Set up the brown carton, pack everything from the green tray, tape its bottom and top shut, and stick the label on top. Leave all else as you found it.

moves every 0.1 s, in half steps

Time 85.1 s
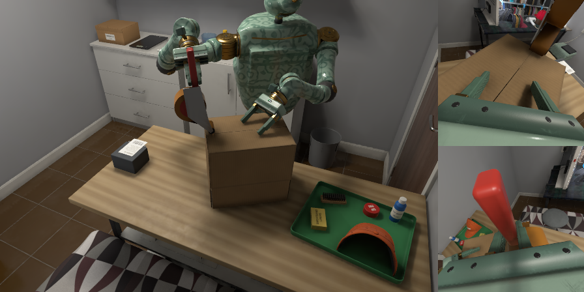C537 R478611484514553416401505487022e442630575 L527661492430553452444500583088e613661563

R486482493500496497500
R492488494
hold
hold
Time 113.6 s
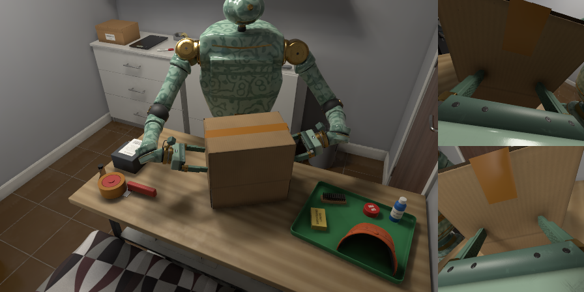C537 R484692486596526512513500401110e429679552 L562692498404527488488500599110e629688575

hold
R519490508502496499500 L485490497503496503500
R518478509507496496500 L486478499505496506500
R517464512519498492500 L486464499516496513500
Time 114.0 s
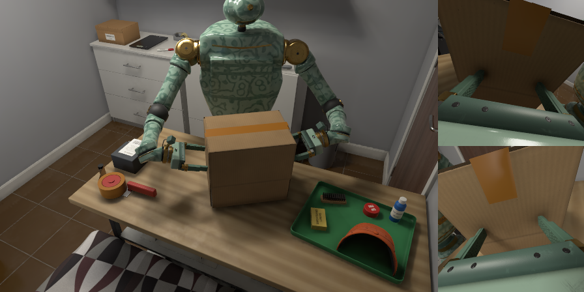C537 R484690487596525513513502401110e428678552 L562690498404525489488498599110e629687574

R517456514532502489500 L486454499529496520500
R517454517545504486500 L486454499542494525500
R518460519553506482500 L486462499549492527500
R518470519557510481500e495522525 L487472497551490528500
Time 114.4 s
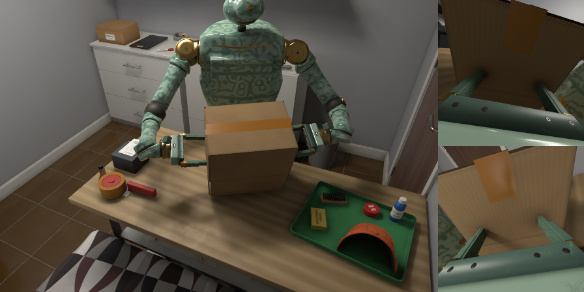C537 R484681489598511513509531405110e425678554 L562681498401511494490469595110e631685572

R517480520556512483500e504536533 L489482499553490526500
R514486520557512484500e503534539 L489490499555488522500
R514490520557512487500e502532540 L489496499557488518500
R514496520558512488500e503532544 L492500499558488514500e502506522
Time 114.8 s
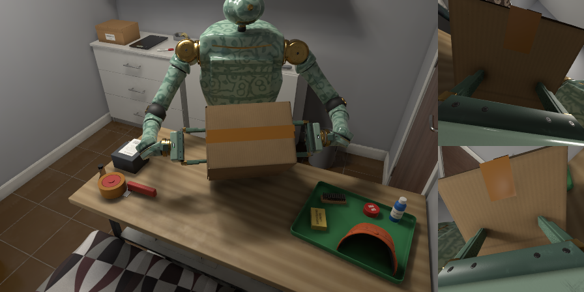C537 R484678492600498503503567426110e424684562 L562678499401496491496434575110e632685574

R514502520558512488500 L492506499559488511500e499512524
R514502520556514490500 L489508499559488508500e496512527
R514502520558514491500 L490510500559488506500e500508526
R514500520558514491500 L490510500559488503500
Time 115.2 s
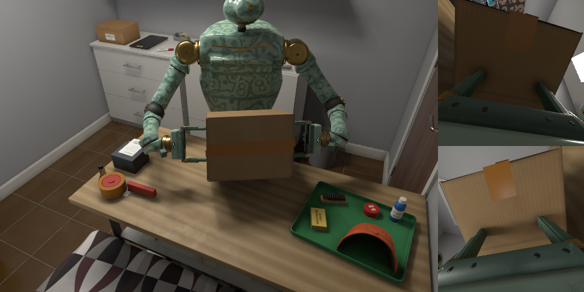C537 R484680495599497488498592460110e419687573 L563679499402492482500408540110e632686579

R514502520558514491500 L490512500558488501500
R514500517556514493500 L490512500558490498500
R514498517558512491500 L490512503559494496500
R515498519558508491500 L490512503560498494500e529466491
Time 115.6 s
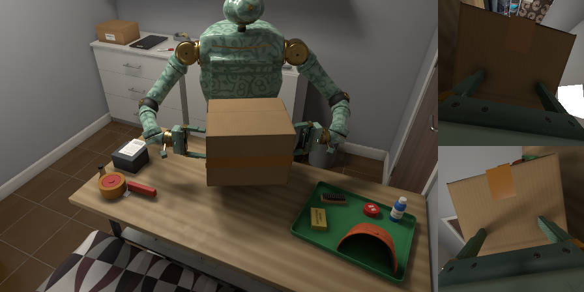C537 R484682498597504475496600503110e411684581 L563680498403499475502400498110e638681581

R517498517559506490500 L488514505560502494500e521470485
R516498516561506489500 L488514505560506494500e522466477
R517498517561506489500 L488514507559508493500e523460468
R517498514561506489500 L488512507560508492500e519460466
